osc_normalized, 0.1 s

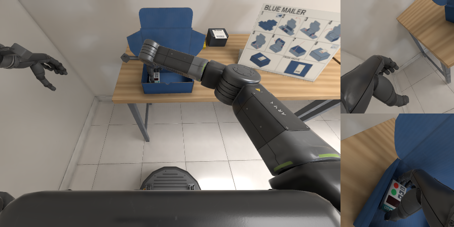R 606 91 903, 0 0 -100, 100 4 0, 82, tips 15 -4 125, 20 94 127, 4 92 125, -12 92 121, -28 92 108. L 464 450 1013, 0 0 -100, -100 1 0, 73, tips 15 -3 124, 21 -91 126, 4 -91 125, -12 -91 122, -27 -92 108. Base. Head 0 55. Camera 89 3 1355, 53 0 -85, 0 -100 0

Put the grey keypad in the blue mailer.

[0.000, 0.001, -0.036, 0.000, 0.000, 0.000, -0.39, 0.000, 0.000, 0.000, 0.000, 0.000, 0.000, 0.000, 0.000, 0.000, 0.000, 0.000, 0.000, 0.000, 0.000, 0.000, 0.000, 0.000, 0.000, 0.000, 0.000, 0.000, -0.52, 0.000, 0.000, 0.000, 0.000, 0.000, 0.000, 0.000, 0.000, 0.000, 0.000, 0.000, 0.000, 0.000, 0.000, 0.000, 0.000, 0.000, 0.000, 0.000, 0.000]
